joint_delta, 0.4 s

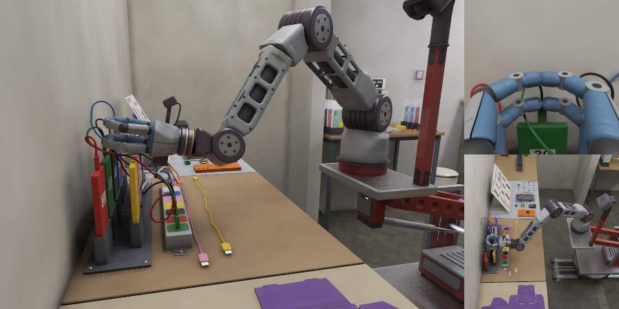R joints -28 53 88 30 -66 70, 1109 293 220, 98 0 18, 0 -100 1, 0, tips 19 -5 131, 18 5 131, -18 7 130, -18 -8 130. Torso joints 336. Base. Camera 1008 977 310, -23 -95 -21, -97 23 0

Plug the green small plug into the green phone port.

R500507498499497502500t500511492i500483489m500486491r500514491 B500500500
